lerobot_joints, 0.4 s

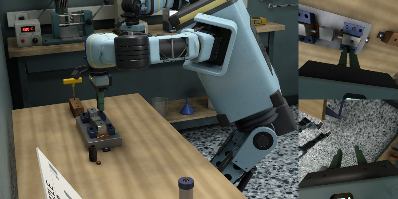R joints 136 55 -102 117 -77 90 -5, 441 -257 165, 0 -1 -100, 91 -42 0, 39. L joints 129 63 -109 121 -88 81 88, 426 297 77, 0 0 -100, 52 -86 0, 9. Torso joints 416. Base. Camera -73 1671 587, 21 -92 -32, -98 -21 -4
{"right_j1.pos": 136.1, "right_j2.pos": 55.1, "right_j3.pos": -101.5, "right_j4.pos": 116.7, "right_j5.pos": -77.4, "right_j6.pos": 89.9, "right_j7.pos": -4.7, "right_grip.pos": 35, "left_j1.pos": 129.3, "left_j2.pos": 62.8, "left_j3.pos": -108.8, "left_j4.pos": 121.1, "left_j5.pos": -88.3, "left_j6.pos": 81.1, "left_j7.pos": 88.2, "left_grip.pos": 8, "t1.pos": 416.4, "forward.pos": 0.0, "left.pos": 0.0, "turn_left.pos": 0.0}

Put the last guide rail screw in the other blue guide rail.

{"right_j1.pos": 136.1, "right_j2.pos": 55.1, "right_j3.pos": -101.5, "right_j4.pos": 116.6, "right_j5.pos": -77.4, "right_j6.pos": 89.9, "right_j7.pos": -4.7, "right_grip.pos": 35, "left_j1.pos": 128.0, "left_j2.pos": 62.7, "left_j3.pos": -109.3, "left_j4.pos": 121.0, "left_j5.pos": -89.6, "left_j6.pos": 80.0, "left_j7.pos": 88.4, "left_grip.pos": 0, "t1.pos": 416.4, "forward.pos": 0.0, "left.pos": 0.1, "turn_left.pos": 0.0}
